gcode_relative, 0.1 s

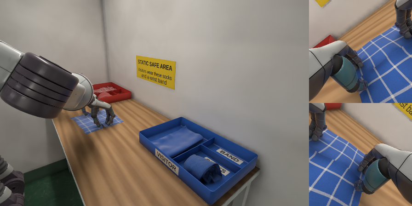R 542 -108 20, 0 1 -100, 100 10 0, 31, tips 21 31 153, 29 82 154, 6 82 154. L 533 89 21, 1 0 -100, -100 0 -1, 43, tips 21 -24 154, 30 -87 155, 6 -87 155. Base. Camera 273 -976 477, 55 75 -36, 81 -59 1

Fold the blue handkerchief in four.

T1 G91 G1 X-0.6 Y0.1 Z-1.2 A0.0 B0.0 C0.0 S23.0
T1 M100 (thumb) 0.1 1.8 -0.5
T1 M100 (index) 1.0 -1.5 0.0
T1 M100 (middle) 0.0 -1.6 0.0
T2 G91 G1 X0.0 Y0.0 Z0.0 A0.0 B0.0 C0.0 S31.5
T2 M100 (thumb) -0.1 -1.6 0.1
T2 M100 (index) 0.0 1.2 0.0
T2 M100 (middle) 0.0 1.6 0.0
